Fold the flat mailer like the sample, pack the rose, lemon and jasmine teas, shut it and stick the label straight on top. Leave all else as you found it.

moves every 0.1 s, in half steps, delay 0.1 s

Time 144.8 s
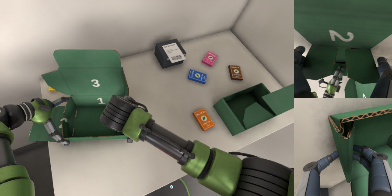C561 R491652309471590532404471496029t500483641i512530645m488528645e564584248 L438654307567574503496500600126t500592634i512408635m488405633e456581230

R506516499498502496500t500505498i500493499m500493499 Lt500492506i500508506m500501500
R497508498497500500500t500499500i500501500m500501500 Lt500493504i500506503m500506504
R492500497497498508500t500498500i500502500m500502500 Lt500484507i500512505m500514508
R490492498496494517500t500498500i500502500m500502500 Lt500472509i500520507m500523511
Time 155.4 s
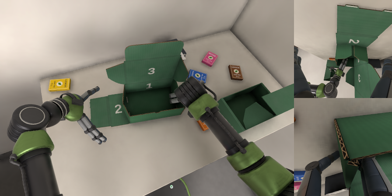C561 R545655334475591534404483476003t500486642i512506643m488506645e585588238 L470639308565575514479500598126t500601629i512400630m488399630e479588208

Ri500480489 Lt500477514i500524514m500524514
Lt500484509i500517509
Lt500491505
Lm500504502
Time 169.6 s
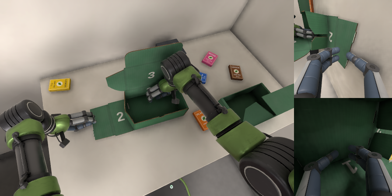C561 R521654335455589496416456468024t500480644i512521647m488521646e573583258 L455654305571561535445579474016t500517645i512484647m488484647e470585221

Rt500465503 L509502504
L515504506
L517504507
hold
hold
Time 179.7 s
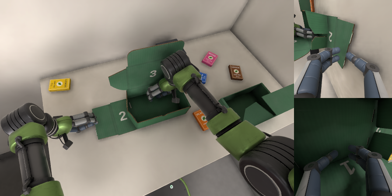C561 R521654336456590497416457467025t500479645i512521647m488521646e573583258 L458655305570560538447580472014t500515645i512485646m488484646e472586218

L518502505
Lt500503501
hold
Rt500471503
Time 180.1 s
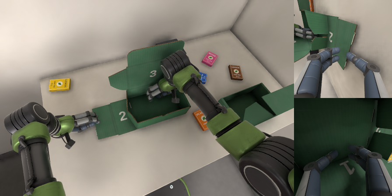C561 R521654335456590497416458467025t500478645i512521647m488521646e573583258 L459654305570561538446579472015t500517645i512485646m488484646e473586217

hold
Lt500502502
L512500504
L515494506
L518488505500500497500
L518486505501500496500
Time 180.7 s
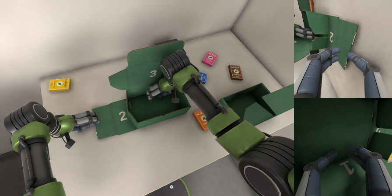C561 R521654335456590497416458467026t500478645i512521647m488521646e573583258 L459653305570561538446579472019t500521647i512485646m488484646e473586217

L515486506502500494500
L515486506503500492500t500495499
Rt500472504 L515486506503500492500t500493499
L517486504504500491500t500492498
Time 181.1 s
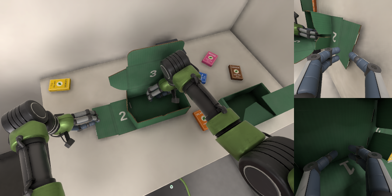C561 R521654335456590497416458467026t500478645i512521647m488521646e573583258 L460650305571559539448581472021t500522647i512485646m488484646e473586217

Rt500473504 L518486505t500491498
L520486507504500491500
L521484508t500494499
L523484509501500491500t500497500
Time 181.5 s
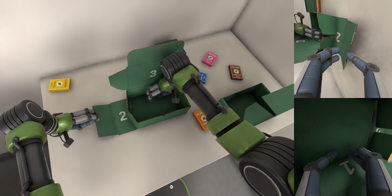C561 R521654335456590497416458467026t500478645i512521647m488521646e573583258 L461647306573556540451583474012t500513644i512485646m488484646e473586216

L523484509501500491500
L525484510503502492500t500502502
Rt500473504 L526486508503502492500t500504502
L527486510503500492500t500506503
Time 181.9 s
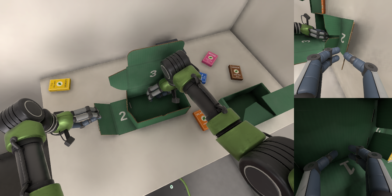C561 R521654335456590497416457467025t500478645i512521647m488521646e573583258 L463644307575553540453585475009t500510643i512485646m488484646e474587216

L527486510504500491500t500508503
L527486510504500491500t500509503
L520486509506500492500t500506502
hold
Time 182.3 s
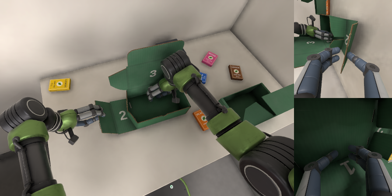C561 R521654336456590496416457467025t500479645i512521647m488521646e573583258 L467641308577548542458588477018t500519647i512485646m488484646e474587215

hold
Lt500499499
Lt500498499
Lt500497499
L500502503t500501499i500495500m500495500
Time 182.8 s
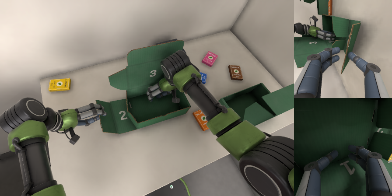C561 R521654336456590496416457467025t500479645i512521647m488521646e573583258 L468641308578547542459588478019t500521647i512485646m488484646e474587215

L491512499498500503500t500511499i500487500m500487500
Rt500472504 L483524496495500507500t500514498i500487500m500487500
L477532494492500511500t500513498
L479534495492500514500t500508499
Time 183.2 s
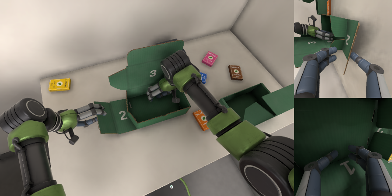C561 R521654336456590497416457467025t500479645i512521647m488521646e573583258 L466643307577549541457587477042t500532645i512473646m488473646e474587216

L485532497492500514500
Rt500471504 L494530501494500513500t500497501
L505526503495500511500t500495501
L514520508495500511500
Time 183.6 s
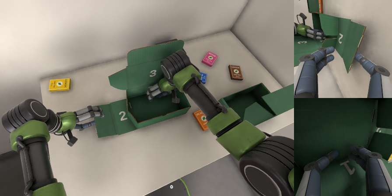C561 R521654336456590497416457467025t500479645i512521647m488521646e573583258 L463648307573556539451583474049t500536645i512471646m488470646e473586216

L523514509t500497500
L531506512
L538498515
L546492515
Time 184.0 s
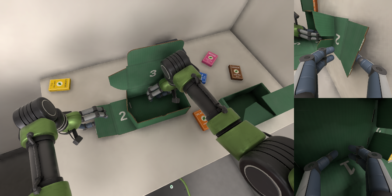C561 R521654336456590497416457467025t500479645i512521647m488521646e573583258 L467651308570560538447580472044t500532645i512471646m488470646e475587216

L540480513500500497500
L529466511501500496500
L523452509503500492500t500499500
L523444509504500491500
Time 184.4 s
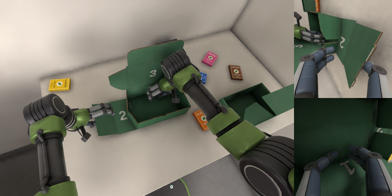C561 R521654336456590496416457467025t500479645i512521647m488521646e573583258 L473647310571559538448581472045t500532645i512471646m488470646e476587215

L531438512505500489500t500498500
L538434515505500489500t500497500
Rt500470503 L548436519505500489500
L555440522505500489500t500496500
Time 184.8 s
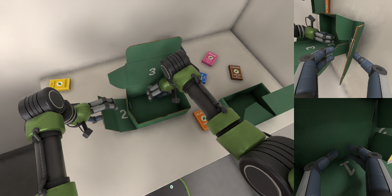C561 R521654336456590496416457467025t500479645i512521647m488521646e573583258 L478636312574554540453584474045t500532646i512471646m488470646e477587214

L562448524506500487500
L566456525508502486500
L568468526509502484500
Rt500471504 L568478526509500484500t500498499
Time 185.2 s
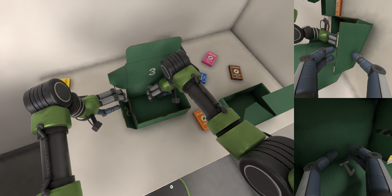C561 R521654336456590496416457467025t500478645i512521647m488521646e573583258 L489627315578547542459588478043t500530646i512471646m488470646e478587214

L563488525508500486500
L555496522506500487500
L545500520505500489500
L534504514505500489500t500501500
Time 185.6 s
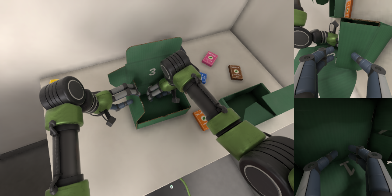C561 R521654336456590497416457467025t500479645i512521647m488521646e573583258 L499625319581538544466592482041t500529645i512471646m488470646e479587215

L523504509
Rt500472504
Lt500502501
Lt500503501
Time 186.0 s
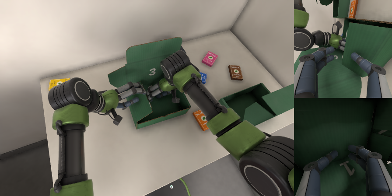C561 R521654336456590497416457467025t500479645i512521647m488521646e573583258 L503625320583534544470594484041t500529645i512471646m488470646e479587215

hold
Lt500503501
Lt500503501
L507504505
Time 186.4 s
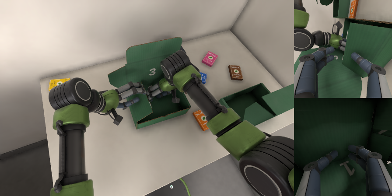C561 R521654336456590497416457467025t500479645i512521647m488521646e573583258 L503625321583534544470594484042t500530645i512471646m488470646e479587215

L514506508t500504501
L492502497500500503500
L452492478502500511500
L412488462498500516500
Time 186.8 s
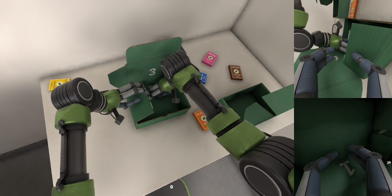C561 R521654336456590496416457467025t500479645i512521647m488521646e573583258 L503625320582535544469594484044t500531646i512471646m488470646e479587214

Rt500472504 L390490454496500519500
L385500455491498520500
L384512457488498524500t500500499
L387528462488500521500t500499499
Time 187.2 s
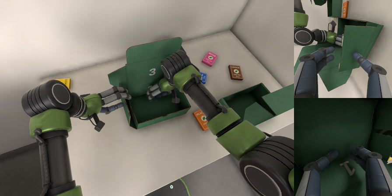C561 R521654336456590497416457467025t500479645i512521647m488521646e573583258 L484624313578545544459589481046t500533646i512471646m488470646e478587211

L393544464490500517500t500498499
L410564468492500514500t500498500
L430580475
L459590486495500507500
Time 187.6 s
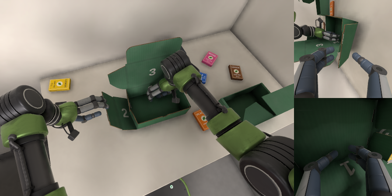C561 R521654336456590496416457467025t500479645i512521647m488521646e573583258 L467632306573555541450584477044t500531645i512471646m488470646e476587212

L483592496
L500574503
L505544503
hold
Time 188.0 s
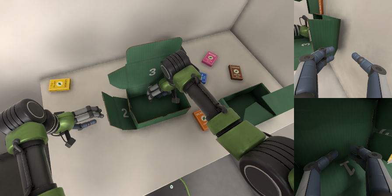C561 R521654336456590497416457467025t500479645i512521647m488521646e573583258 L463646305572556540449583476044t500531646i512471646m488470646e475587214

hold
Rt500473504
hold
L509502504
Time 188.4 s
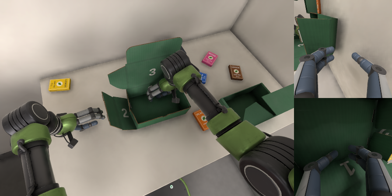C561 R521654336456590497416457467025t500479645i512521647m488521646e573583258 L464647305572557540449582475044t500531646i512471646m488470646e475587214

R504528491497500505500 L538506515504502498500
R506526492494500508500 L565508522509502494500
R506526492495500511500 L572496524514502490500
R506524492494500513500 L562482519517502490500
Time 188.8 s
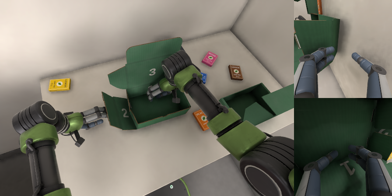C561 R521654336453588496417455468025t500479645i512521647m488521646e574584258 L472648308574553542451585479044t500531646i512471646m488470646e477587212

R506524492495500511500 L556470518518502488500
R506524492493500510500 L557470516518502488500
L561474518518502488500
R503524492 L563480518520502489500i500499501
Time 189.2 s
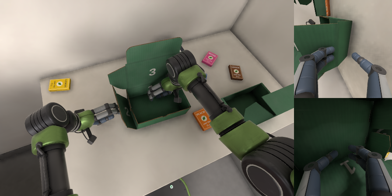C561 R522654336449586494419450469025t500479645i512521647m488521646e575584258 L482643311577544546456589489043t500531646i512471646m488470646e479588209

L563488518519502491500
L559492517515500496500i500498501
L551498514512500501500
L542502513510498507500
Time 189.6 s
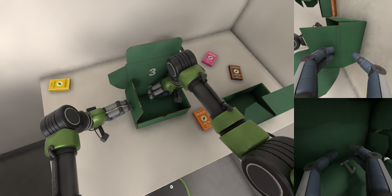C561 R522654336449586494419449469025t500479645i512521647m488521646e575584258 L492641314579537549459591498043t500531646i512471647m488470646e480588206

L532510510504498515500
L524518507497496522500
L518522505491492530500
Rt500474504 L515520506490492532500
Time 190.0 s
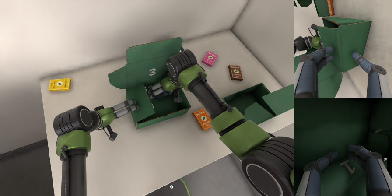C561 R522654336449586494419450469025t500478645i512521647m488521646e575584258 L496643315574545551450586497045t500531646i512468647m488470646e481588204

L509514504491492523500i500502500
L505508503495496514500
Li500504500
hold
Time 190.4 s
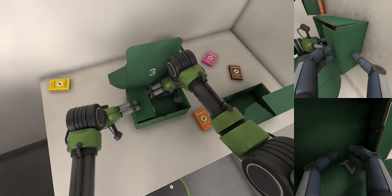C561 R522654336449586494419449469025t500478645i512521647m488521646e575584258 L497644315567553552441581493045t500531646i512467647m488470646e481588204

Li500505499
hold
Li500506499
hold
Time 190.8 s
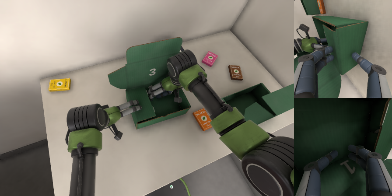C561 R522654336449586494419449469025t500478645i512521647m488521646e575584258 L497644315567553552441581493045t500531646i512468646m488470646e481588204

L503506502496498509500i500506500
L507510505491494520500
L511512505488490531500i500507500
L511514508486488537500
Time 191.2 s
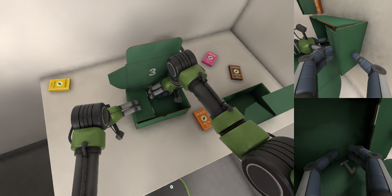C561 R522654336449586494419449469025t500478645i512521647m488521646e575584258 L498645316561561551435575489044t500531646i512470647m488470646e481588204

L511514508486488541500
L511516508484486543500
L510516510483486542500
L509516509482486539500i500503500
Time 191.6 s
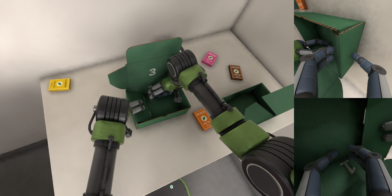C561 R522654336449586494419449469025t500478645i512521647m488521646e575584258 L499647317543575550422559479043t500531646i512472647m488470646e481588207

L507516510482488536500i500502500
L509516509483488532500
L509516509484488530500i500501500
L507516507486490527500
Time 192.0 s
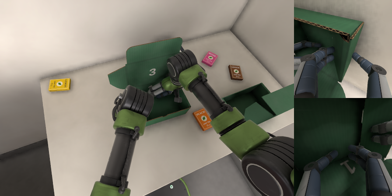C561 R522654336449586494419449469025t500478645i512521647m488521646e575584258 L501650318521588543413537467044t500532646i512472647m488470646e484587216

L505512506488492521500
L502508504i500501499
L500506503497498505500i500500499
Lt500498499
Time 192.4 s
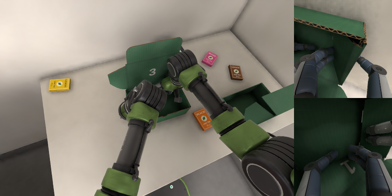C561 R522654336449586494419449469025t500479645i512521647m488521646e575584258 L501651318511591539411527462044t500532646i512471646m488470646e486586221

hold
hold
L499506502t500499500i500499501m500505500
Rt500473504 L497508500t500500501
L497510500
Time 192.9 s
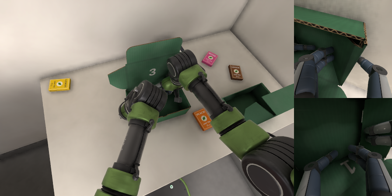C561 R522654336449586494419449469025t500479645i512521647m488521646e575584258 L501652318511591539411527463045t500532645i512469646m488472647e486586221

L496510499t500488497i500510498m500507498
L494510498t500475491i500519495m500517495
Lt500467485i500525491m500524491
L498504499t500471488i500519494
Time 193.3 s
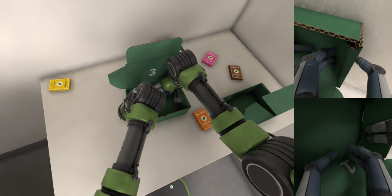C561 R522654336449586494419450469025t500479645i512521647m488521646e575584258 L499654318511591539411527462022t500522642i512484643m488483644e486586221

L500498500t500472488i500514496m500518494
L500498500
L498498499t500473488i500514496m500519494
L496498499499500502500i500515495m500519493
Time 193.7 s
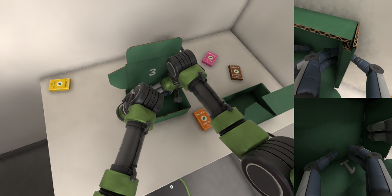C561 R522654336449586494419450469025t500478645i512521647m488521646e575584258 L499654318511591539411527463020t500520643i512484644m488483644e486586220

L494498498m500520492
Rt500472503 L492498497498498503500t500473487i500517494m500522491
hold
L494500498
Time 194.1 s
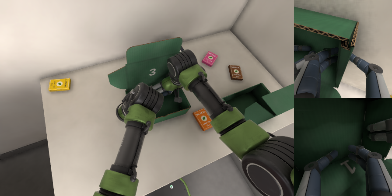C561 R522654336449585494420449469025t500479645i512521647m488521646e575584258 L498653317511592539411526463019t500518642i512483645m488482645e486586220

Lt500475488i500519493m500524490
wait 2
L496496499500500500500
L496494499501500498500
Rt500471503 L496490499502500497500
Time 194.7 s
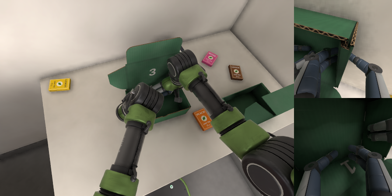C561 R522654336448585494420449469025t500479645i512521647m488521646e575584258 L498653317511592539411526463019t500518643i512483645m488482645e486586220

L497488498503500495500
L497486498
L498486499t500474487i500519492m500524489
hold
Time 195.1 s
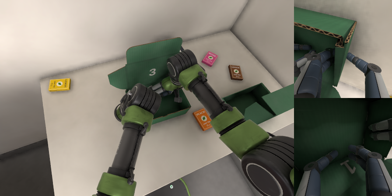C561 R522654336449586493419449469025t500478645i512521647m488521646e575584258 L497653317513591540411529463005t500513641i512492642m488490644e485586218

Lt500476488i500511496m500519491
hold
Lm500520491
L502490504t500475487i500512495m500521490
hold
Lt500474486i500513494m500522488
